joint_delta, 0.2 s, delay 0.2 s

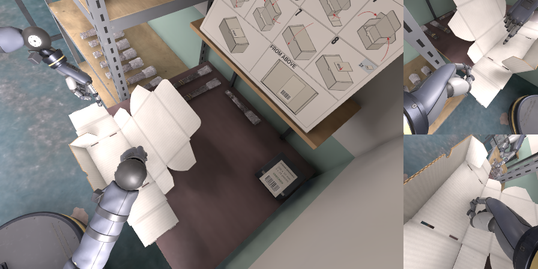R joints 51 11 -35 71 52 -83 -61, 632 -70 805, 23 -16 -96, 6 99 -15, 0, tips 33 78 94, 29 110 122, 5 40 64, -10 37 59, -22 38 54. L joints 73 51 -81 70 113 -60 -9, 590 263 835, -36 -34 -87, -86 48 17, 0, tips 33 -78 94, 29 -110 122, 5 -40 64, -10 -38 59, -22 -38 55. Torso joints 618. Base. Camera 582 -326 1528, 37 30 -88, 79 -61 13

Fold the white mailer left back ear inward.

R501493476482476499500501t501500500i507499499m500500500r500500500l500500500 L500453467446498569647500i500500500m500500500r500500500l500500500 T499 B500500500
